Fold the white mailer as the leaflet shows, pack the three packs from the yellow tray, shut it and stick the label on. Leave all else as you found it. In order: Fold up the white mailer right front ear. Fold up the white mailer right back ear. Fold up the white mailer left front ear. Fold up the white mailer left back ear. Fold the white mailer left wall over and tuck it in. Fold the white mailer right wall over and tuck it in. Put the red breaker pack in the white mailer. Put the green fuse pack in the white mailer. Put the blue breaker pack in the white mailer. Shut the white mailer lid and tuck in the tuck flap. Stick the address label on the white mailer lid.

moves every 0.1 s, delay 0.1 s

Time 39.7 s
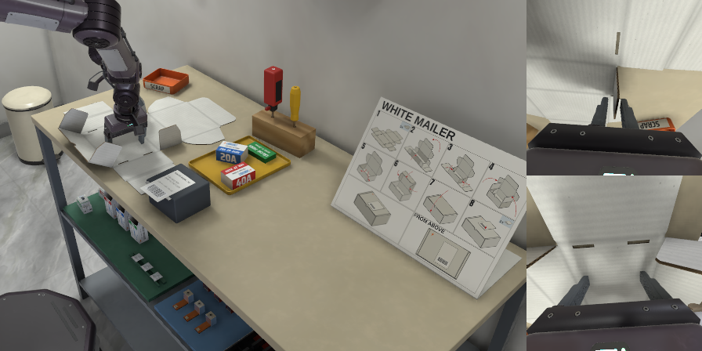C536 R399725596481595525421500439092e415605526 L401716647532591525439500579022e314614643

L500500500
L500500500500500500494
hold
L500500500500500500497
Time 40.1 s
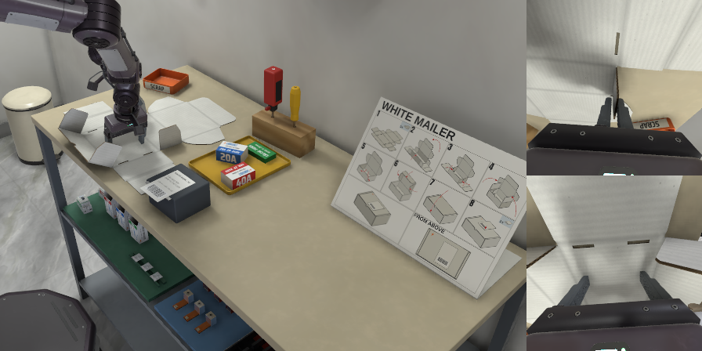C536 R399725596481595525421500439092e415605526 L401716647533591525439500579010e314614643

hold
L500500500500500500497
L497497498
L493493496
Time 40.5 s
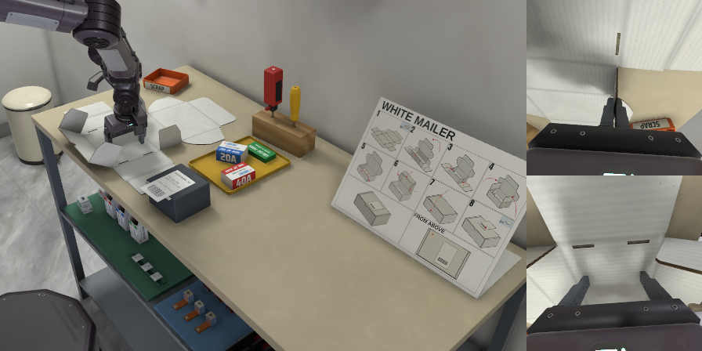C536 R399725596480595525421500438092e415605526 L401716646533591525439500579002e313614643

L490490492500500500504
L487488489
L485490486
L484492484e493494507
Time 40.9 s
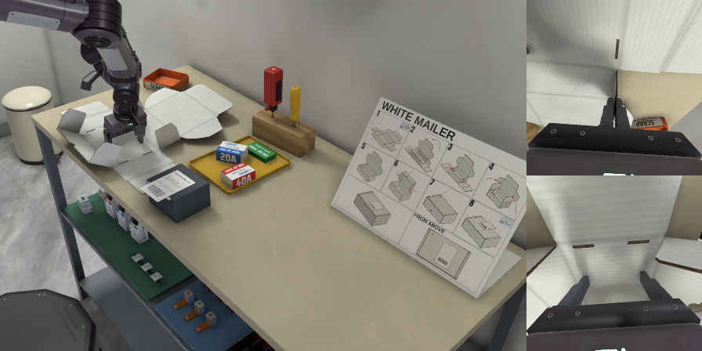C536 R398725596480595524423500437092e415605526 L396713644534590527438500578003e308613647

L483496482
L482501481
L480506479
L478511478
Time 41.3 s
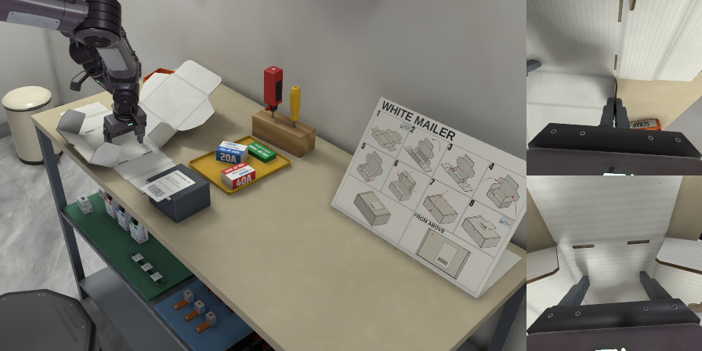C536 R398725596480595524423500436092e415605526 L390712639534590527437500578003e305612649

L478517478
L479522479
L482525483
R500513496 L487525487
